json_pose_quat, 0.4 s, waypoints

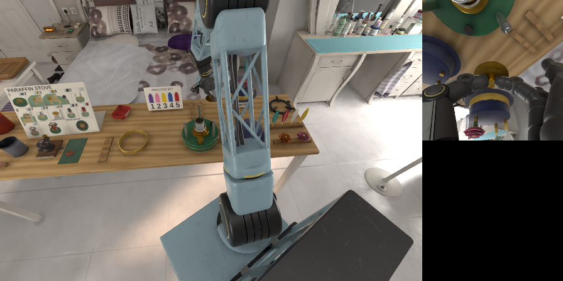R 671 -306 221, 7 -25 -96, 100 6 6, 7, tips 0 -18 157, 30 94 176, 0 12 160, -30 94 176. Base. Camera 2 160 871, 50 -35 -79, -57 -82 0
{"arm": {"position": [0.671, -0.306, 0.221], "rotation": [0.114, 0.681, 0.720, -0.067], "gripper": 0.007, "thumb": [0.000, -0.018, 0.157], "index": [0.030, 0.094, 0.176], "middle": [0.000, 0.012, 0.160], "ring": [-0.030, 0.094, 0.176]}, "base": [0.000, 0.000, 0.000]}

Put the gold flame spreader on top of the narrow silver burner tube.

{"arm": {"position": [0.614, -0.187, 0.213], "rotation": [0.111, 0.656, 0.744, -0.065], "gripper": 0.000, "thumb": [0.000, -0.009, 0.152], "middle": [0.000, -0.003, 0.151]}}
